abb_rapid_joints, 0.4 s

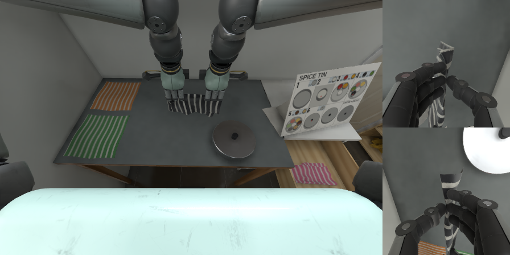R joints 128 24 -112 116 -70 13 0, 513 -82 1003, 27 1 -96, -96 -1 -27, 0, tips 0 -9 144, 23 10 147, 0 8 145, -23 10 147. L joints 127 19 -112 112 -70 14 2, 517 61 1000, 25 1 -97, 97 1 25, 0, tips 0 9 145, 23 -10 147, 0 -8 145, -23 -10 147. Torso joints 661. Base. Head 0 58. Camera 124 0 1373, 53 0 -85, 0 -100 0
T_ROB_R: MoveAbsJ [127.7,23.6,-111.8,115.8,-69.7,12.7,-0.1], vmax, fine, tool0;
T_ROB_R: g_MoveTo 0.0;
T_ROB_R: Set_thumb [0.0,-8.8,144.4];
T_ROB_R: Set_index [23.0,10.3,146.5];
T_ROB_R: Set_middle [0.0,8.2,145.1];
T_ROB_R: Set_ring [-23.0,9.8,146.7];
T_ROB_L: MoveAbsJ [126.7,19.2,-111.5,111.9,-69.9,14.3,1.8], vmax, fine, tool0;
T_ROB_L: g_MoveTo 0.0;
T_ROB_L: Set_thumb [0.0,9.1,144.8];
T_ROB_L: Set_index [23.0,-9.6,146.9];
T_ROB_L: Set_middle [0.0,-8.0,145.4];
T_ROB_L: Set_ring [-23.0,-9.6,146.9];
Set_torso [660.6];
Set_base [0.0,0.0,0.0];
Set_head [0.0,58.0];

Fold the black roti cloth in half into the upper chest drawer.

T_ROB_R: MoveAbsJ [127.5,23.4,-111.9,115.3,-69.6,12.8,-0.3], vmax, fine, tool0;
T_ROB_R: Set_thumb [0.0,-4.9,142.9];
T_ROB_R: Set_index [23.0,10.0,146.4];
T_ROB_R: Set_middle [0.0,2.1,142.8];
T_ROB_R: Set_ring [-23.0,9.5,146.6];
T_ROB_L: MoveAbsJ [126.6,19.3,-111.6,111.6,-69.9,14.3,1.5], vmax, fine, tool0;
T_ROB_L: Set_thumb [0.0,5.9,143.6];
T_ROB_L: Set_index [23.0,-9.7,146.9];
T_ROB_L: Set_middle [0.0,-2.4,143.1];
T_ROB_L: Set_ring [-23.0,-9.5,146.9];
Set_base [-56.9,-86.8,0.4];
Set_head [0.1,58.0];
